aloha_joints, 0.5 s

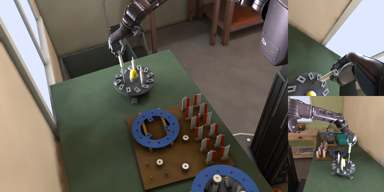R joints 101 39 -113 70 77 -49 46, 664 -235 1116, 0 0 -100, 100 -9 0, 7, tips 12 28 104, 20 47 106, 5 48 106, -9 36 47, -18 35 42. Torso joints 791. Base. Camera 669 730 1853, -6 -68 -73, -98 18 -9
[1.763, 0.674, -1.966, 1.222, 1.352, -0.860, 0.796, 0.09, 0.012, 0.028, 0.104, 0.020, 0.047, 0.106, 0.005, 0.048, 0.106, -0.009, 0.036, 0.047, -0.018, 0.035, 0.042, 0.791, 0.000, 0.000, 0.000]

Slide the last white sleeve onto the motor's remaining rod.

[1.752, 0.694, -1.980, 1.278, 1.261, -0.819, 0.884, 0.00, 0.013, 0.038, 0.101, 0.019, 0.040, 0.103, 0.005, 0.045, 0.104, -0.009, 0.036, 0.046, -0.018, 0.035, 0.042, 0.791, 0.000, 0.000, 0.000]
